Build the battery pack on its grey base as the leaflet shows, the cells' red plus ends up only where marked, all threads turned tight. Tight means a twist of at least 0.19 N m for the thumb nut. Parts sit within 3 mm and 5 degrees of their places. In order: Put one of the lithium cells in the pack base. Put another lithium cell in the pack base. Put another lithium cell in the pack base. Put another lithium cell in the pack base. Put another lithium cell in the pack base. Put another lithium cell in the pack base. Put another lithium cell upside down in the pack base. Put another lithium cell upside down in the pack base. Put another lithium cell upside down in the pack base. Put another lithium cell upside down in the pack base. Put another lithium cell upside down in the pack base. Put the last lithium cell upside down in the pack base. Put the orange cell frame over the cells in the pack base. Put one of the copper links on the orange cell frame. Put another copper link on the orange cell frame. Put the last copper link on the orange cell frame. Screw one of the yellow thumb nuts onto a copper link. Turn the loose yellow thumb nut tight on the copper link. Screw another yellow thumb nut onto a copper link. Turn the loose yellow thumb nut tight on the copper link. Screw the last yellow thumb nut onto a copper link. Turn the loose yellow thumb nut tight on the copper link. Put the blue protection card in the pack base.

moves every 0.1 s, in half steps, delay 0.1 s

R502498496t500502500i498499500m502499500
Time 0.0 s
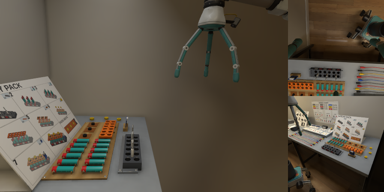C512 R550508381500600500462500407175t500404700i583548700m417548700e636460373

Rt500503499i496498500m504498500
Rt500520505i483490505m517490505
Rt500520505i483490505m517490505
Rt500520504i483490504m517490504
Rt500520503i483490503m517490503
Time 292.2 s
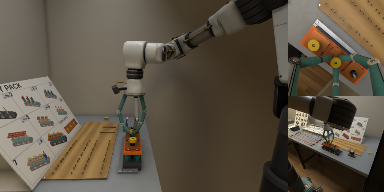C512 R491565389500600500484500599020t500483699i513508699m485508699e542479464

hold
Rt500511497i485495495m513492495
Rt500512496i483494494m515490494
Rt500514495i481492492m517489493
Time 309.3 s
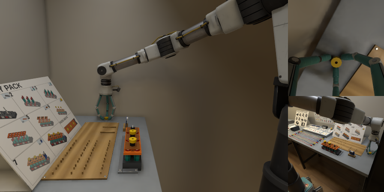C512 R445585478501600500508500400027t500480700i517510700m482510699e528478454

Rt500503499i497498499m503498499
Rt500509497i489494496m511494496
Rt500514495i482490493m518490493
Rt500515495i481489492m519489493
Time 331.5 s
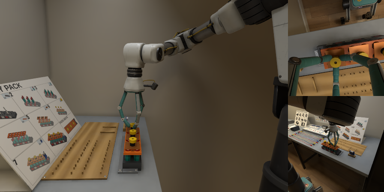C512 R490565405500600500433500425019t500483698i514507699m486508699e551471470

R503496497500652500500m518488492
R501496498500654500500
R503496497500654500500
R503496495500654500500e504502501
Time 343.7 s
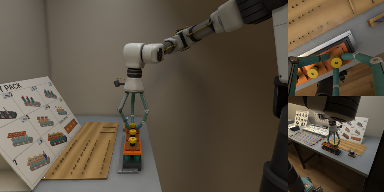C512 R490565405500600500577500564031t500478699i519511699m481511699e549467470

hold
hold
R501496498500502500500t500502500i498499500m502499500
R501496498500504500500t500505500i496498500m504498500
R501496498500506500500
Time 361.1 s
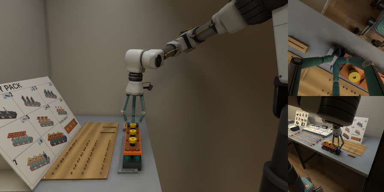C512 R490569417498600503508503400005t500486699i503504699m493504699e556469473

Rt500499500i501501500m499501500
Rt500498499i502501499m498501499
Rt500498499i503501499m497501499
Rt500491500i512506500m490505500
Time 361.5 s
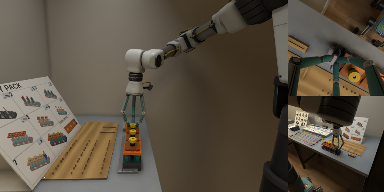C512 R490569417498600503508503400010t500483699i505505699m492505699e556469473

Rt500486501i518509501m486508501
Rt500483501i522512501m481511501
Rt500486500i523514500m479514501
R503498495t500493500i520514500m481514501
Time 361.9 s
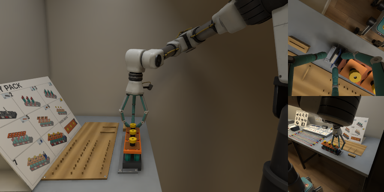C512 R490569417498600503508503400043t500466699i523511698m477510698e556468473

Rt500499500i516513501m484514501
Rt500502501i506506501m494505501
Rt500502500i495497500m504497500
Ri492495500m508495500
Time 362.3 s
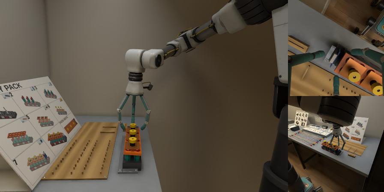C512 R490569417498600503508503400073t500463700i540524699m461523699e556468473

hold
Ri497498500m503498500
hold
Ri498499500m502498500
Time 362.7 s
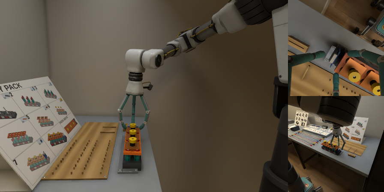C512 R490569417498600503508503400063t500464699i533519699m467519699e556468473

R501496498m503498500
R501492498i498499500
R501486498i498499501
R503474497
R503458497m501500500
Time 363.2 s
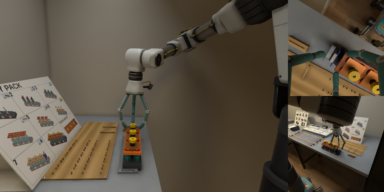C512 R490568417498600503508503400059t500464699i531518700m469517700e556468473

R502434500i501500500m499501500
R501408506
R500390516
R499380529
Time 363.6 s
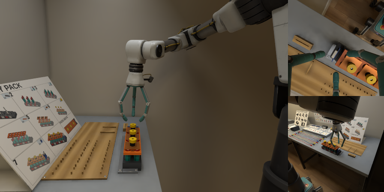C512 R490558417498600503508503400060t500464699i532518700m469518699e558465474

R500390535
R500410533
R500436525
R501462512
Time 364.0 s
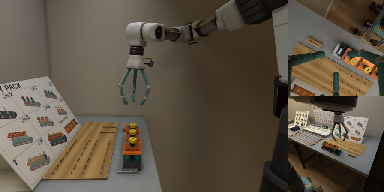C512 R489543422498600503508503400060t500464699i532518700m468518699e562458476

R501480506
hold
hold
hold
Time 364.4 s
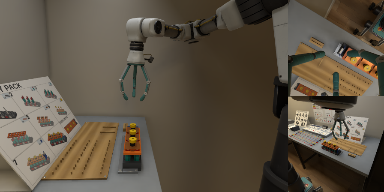C512 R489539424498600503508503400060t500464699i532518700m468518699e564456477

hold
hold
hold
hold
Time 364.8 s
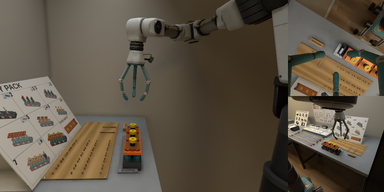C512 R489539424498600503508503400060t500464699i532518700m468518699e564456477

hold
hold
hold
hold
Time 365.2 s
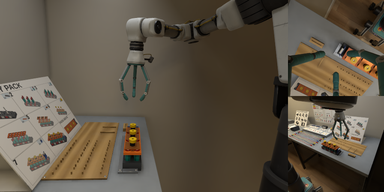C512 R489539424498600503508503400060t500464699i532518700m468518699e564456476

done
